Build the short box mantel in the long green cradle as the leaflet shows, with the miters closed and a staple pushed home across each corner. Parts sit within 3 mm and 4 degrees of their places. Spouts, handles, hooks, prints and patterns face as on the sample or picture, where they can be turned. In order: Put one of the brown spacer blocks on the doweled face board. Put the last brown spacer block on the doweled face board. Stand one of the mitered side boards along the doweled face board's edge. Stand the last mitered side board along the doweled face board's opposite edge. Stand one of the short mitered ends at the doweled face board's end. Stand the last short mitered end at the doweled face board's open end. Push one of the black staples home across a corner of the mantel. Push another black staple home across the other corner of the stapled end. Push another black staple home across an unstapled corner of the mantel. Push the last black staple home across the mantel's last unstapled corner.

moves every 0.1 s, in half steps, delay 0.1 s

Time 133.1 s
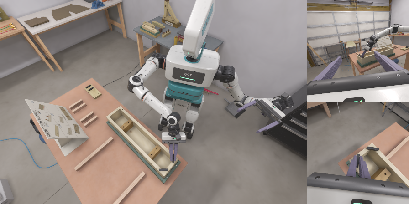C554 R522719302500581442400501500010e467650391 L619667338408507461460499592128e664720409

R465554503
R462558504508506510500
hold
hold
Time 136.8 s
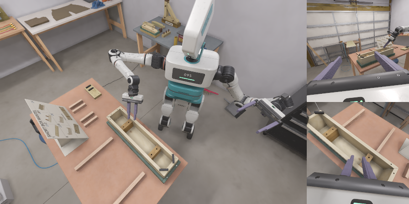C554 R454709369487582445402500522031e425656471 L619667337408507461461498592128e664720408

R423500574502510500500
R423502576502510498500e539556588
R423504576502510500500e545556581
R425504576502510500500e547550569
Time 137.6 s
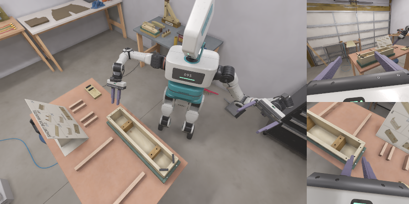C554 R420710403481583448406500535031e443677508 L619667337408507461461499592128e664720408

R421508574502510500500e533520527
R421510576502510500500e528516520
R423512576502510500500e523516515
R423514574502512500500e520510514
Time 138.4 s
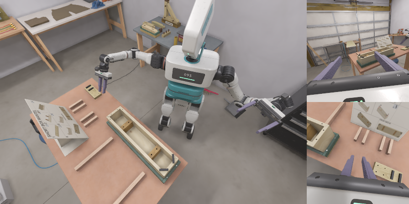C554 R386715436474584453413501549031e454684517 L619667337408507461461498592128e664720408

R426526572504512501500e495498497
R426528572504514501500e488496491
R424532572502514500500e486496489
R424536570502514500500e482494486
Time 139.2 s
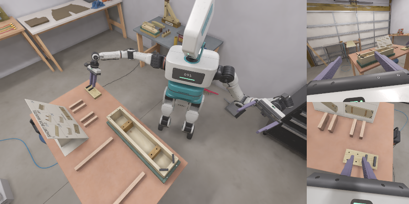C554 R353730467467586461424501565031e448682512 L619667337408507461461499592128e664720408

R468528516502508500500
R484514507
R496504501502502500500
hold
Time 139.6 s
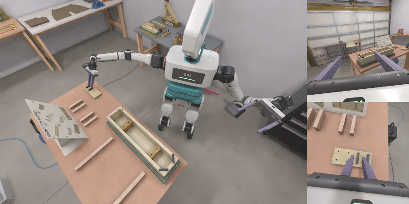C554 R346736472466586463428501569031e443681508 L619667337408507461461498592128e664720408

hold
hold
hold
R498504498
R495512497
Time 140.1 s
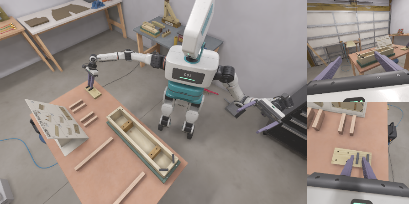C554 R346736472465587464428500570031e443681508 L619667337408507461460498592128e664720408

R493520494
R493526493
R493526493
R493524493500500502500
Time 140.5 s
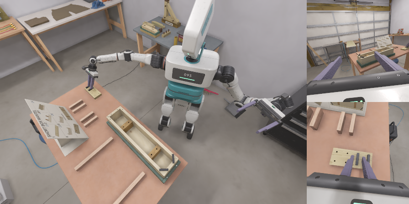C554 R344741471465587464428500570031e442682506 L619667337408507461460498592128e664720408

R495518495
R496510497
R498504498
hold
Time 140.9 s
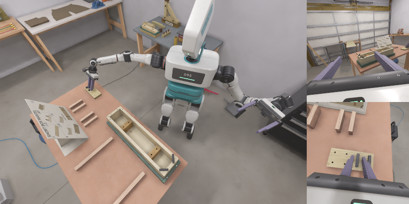C554 R343744470465586464428500570031e442682505 L619667337408507461460498592128e664720408

hold
R500500502500500500469
hold
hold
hold
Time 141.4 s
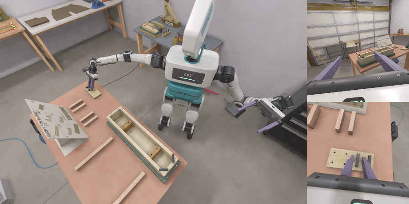C554 R343745470465586464428500570031e442682505 L619667337408507461460498592128e664720408

hold
hold
hold
hold
R500494500
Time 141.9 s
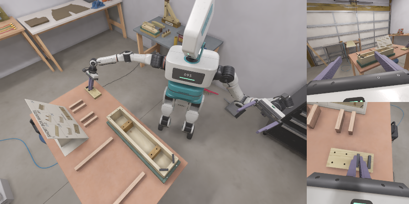C554 R343745470465586464428500570010e442682505 L619667337408507461460498592128e664720408

R500488498
R502476498500504500500
R507466495500506500500e508498512
R519454488500512500500e516500522
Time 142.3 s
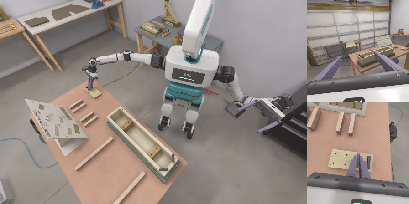C554 R344741469464586465430500571010e442682506 L619667337408507461460498592128e664720408

R530446475500520500500e525500530
R548450463500524500500
R561456453500526500500
R571464445498526498500e524502523
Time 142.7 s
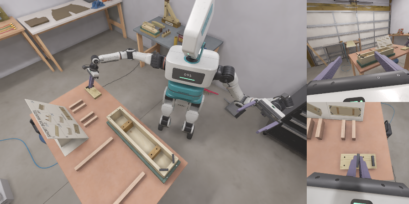C554 R352730463458586471442499581010e447681512 L619667337408507461460499592128e664720408

R573470442498524498500e516504513
R574472440498522498500e509500508
R576474440498520498500e500494502
R576474440498520498500e493492496
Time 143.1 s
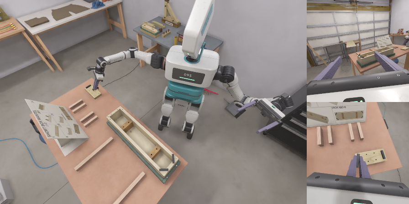C554 R370722449454586480459500591010e451681516 L619667337408507461460498592128e664720408

R576474440500520498500e484492489
R576476440500518498500e475488481
R576476440500518500500e469486473
R576474440498518498500
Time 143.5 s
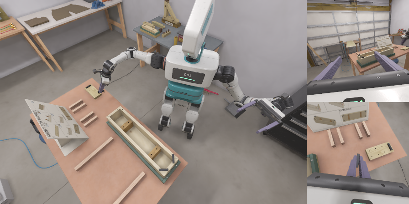C554 R385717438451586486471499596010e448679514 L619667337408507461460499592128e664720408

R576472440498518498500
R576474440500516498500
R576476440500516500500
R576478440500516498500
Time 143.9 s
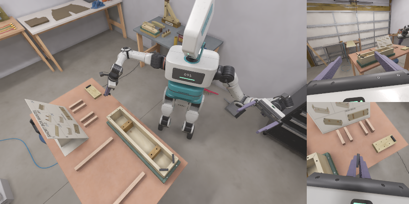C554 R403711423450586493485500599010e436671501 L619667337408507461460498592128e664720408

R575482442500516498500
R568496449498514498500
R558508455498512500500
R541516468500510500500
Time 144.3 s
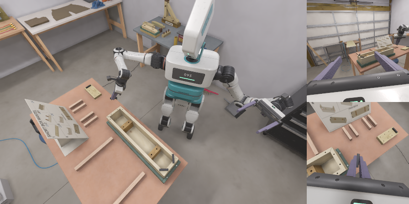C554 R417709412450586497495500600010e429663487 L619667337408507461460498592128e664720408

R527518479500506498500
R512512490498504498500
hold
hold
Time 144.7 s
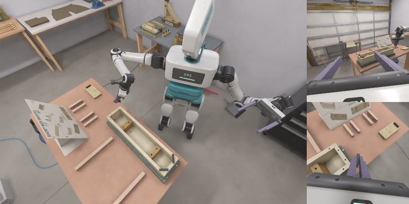C554 R422712409450586500499500600010e426659477 L619667337408507461460498592128e664720408

hold
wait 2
R504500493
R508502483
R513504468
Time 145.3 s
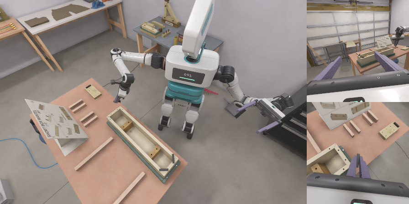C554 R422712408450587499499500600010e426658477 L619667337408507461460499592128e664720408

R515504458e494476450
R517504459e496474448
R516504462e500478453
R512506472
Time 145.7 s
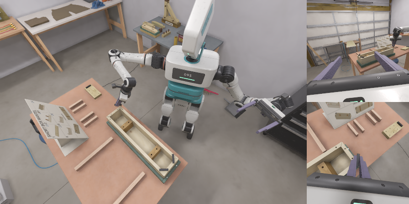C554 R425713400450586500500500600010e424654467 L619667337408507461460498592128e664720408

R506508481
R504510489
R503512495
R501514496
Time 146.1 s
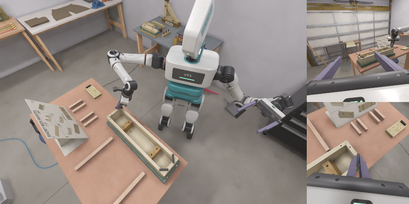C554 R427715395450587500499500600010e424652461 L619667337408507461460498592128e664720408

R499518494500498498500
R500528492499498496500
R498536489
R498542489499498496500
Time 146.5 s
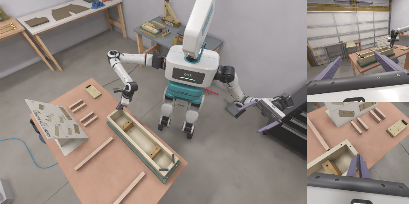C554 R427717395449586499499501600010e424652460 L619667338408507461461499592128e664720408

R496546489499496494500
R497542487497496493500
R498540489
R498542489
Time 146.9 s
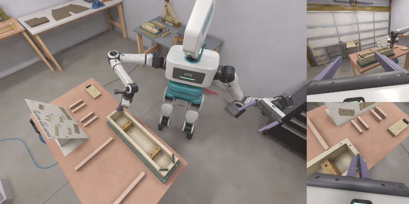C554 R427719394449586499499500600010e424653459 L619667338408507461461499592128e664720408

hold
hold
R498536491
R499530494499498494500
R498522498
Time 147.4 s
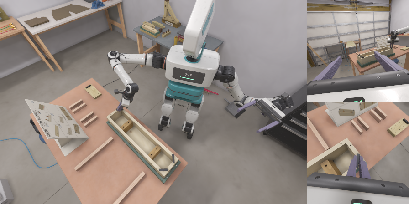C554 R427719394449586500499500600010e424653459 L619667338408507461460499592128e664721408

R498516500501500496500
R499510504
R499504506500500498516
hold
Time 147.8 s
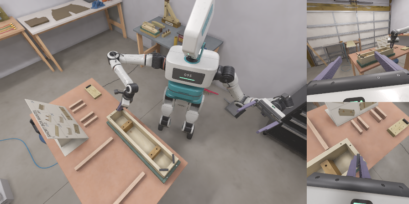C554 R427719395449586500499500600010e424653460 L619667337408507461460498592128e664721408

hold
hold
hold
hold
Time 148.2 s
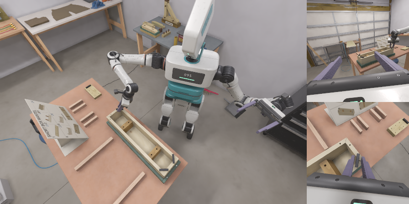C554 R427720395450586500499500600026e424653460 L619667337408507461460499592128e664720408

R500498502
R497490504
R493478505
R480468516500496500500
R467466532500492500500
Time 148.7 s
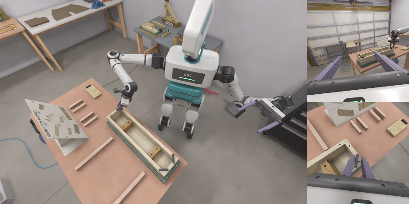C554 R426717396450586500499500600026e424653462 L619667337408507461460498592128e664720408

R451476549500490502500
R438490561500488502500
R431504565500488502500
R429512569500488502505
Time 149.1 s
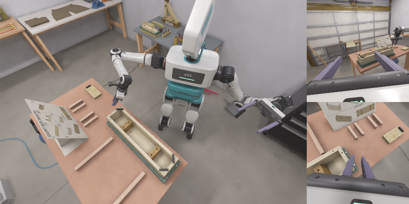C554 R416712406450586496492500600026e426660480 L619667337408507461461498592128e664720408

R429516569501486504500e547554600
R429518567501486504500e552554586
R429518567500486502500e554546573
R427518567500486502500e554538564
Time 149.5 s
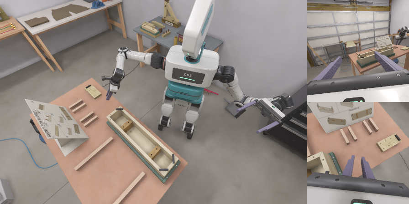C554 R400715421449585490482500598026e436671501 L619667337408507461461498592128e664720408

R427518567501486504500e550528553
R427518565501484504500e546522544
R427518565500484502500e542522535
R425518564500484502500
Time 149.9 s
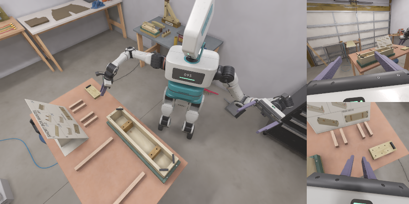C554 R384719436449585485471500596031e447678513 L619667337408507461461498592128e664720408

R426518562499484504500
R428518563499484504500e520510514
R427516565499482504500e511510506
R429518567499480504500e504508501
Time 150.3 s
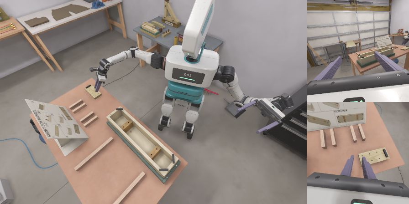C554 R368723450450584478459500591031e453681518 L619667337408507461461498592128e664720408

R431518567499480504500e497506495
R435516568499480504500e490504490
R436518571499478504500e483500484
R438522571499478504500e473502474
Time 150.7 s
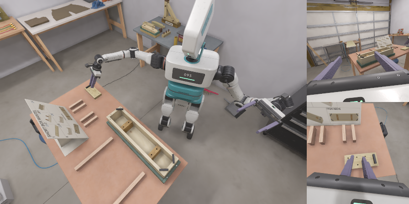C554 R353727465453583469446501584031e452682517 L619667337408507461461498592128e664720408

R444530564499478504500
R451534551501478504500
R463530533501484504500
R476522516502488502500
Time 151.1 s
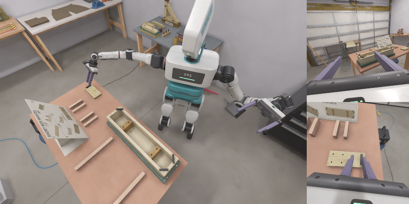C554 R341733478457581460432501574031e444681509 L619667337408507461461499592128e664720408

R489514506
R496504501
hold
hold
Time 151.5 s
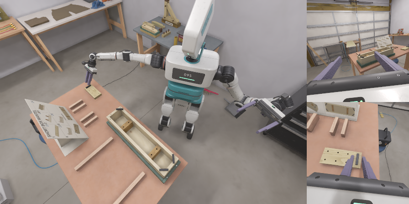C554 R337736480459581458428500570031e440680504 L619667337408507461461498592128e664720408

R498506500
R496512497
R493520493
R491526492
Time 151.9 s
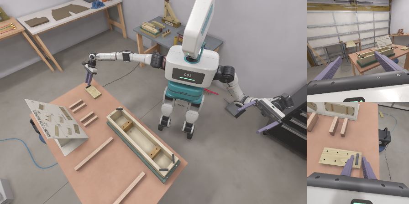C554 R337737480459581458428499570031e440680503 L619667337408507461460498592128e664720408

R491528492
R493524493
R495516495
R496510497
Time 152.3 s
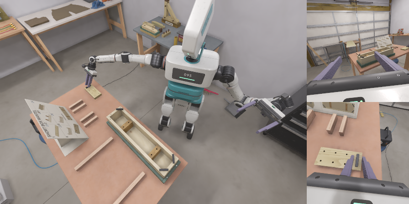C554 R335743478459581458429499570031e438681500 L619667337408507461461498592128e664720408

hold
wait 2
R500500500500500500469
hold
hold
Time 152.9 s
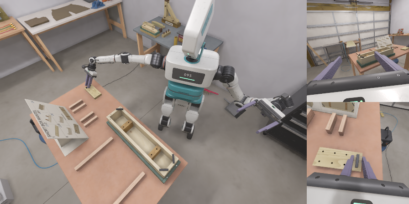C554 R335744478458581458428499570031e437681499 L619667337408507461460498592128e664720408

hold
hold
hold
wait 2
R502494500
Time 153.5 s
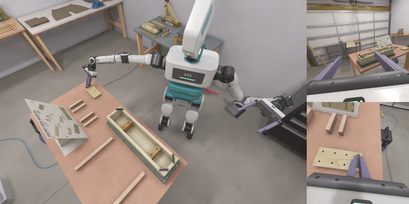C554 R335744478458581458428499570010e437681499 L619667337408507461460498592128e664720408

R502488500
R503474496500498500500
R506460489500492500500
R520448472500484500500
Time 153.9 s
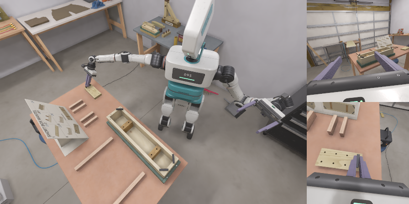C554 R335739477460581457427499568010e438680500 L619667337408507461460499592128e664720408

R534442452498478500500e512500519
R548450434498476500500
R555458420500474500500
R563466415500474500500
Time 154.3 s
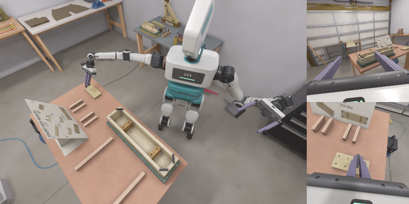C554 R343729466466581452417499556010e440680504 L619667337408507461460498592128e664720408

R565472411498476498500
R563474411498476498500e509506506
R563474411498478500500e502508500
R563474411498480500500e498504498
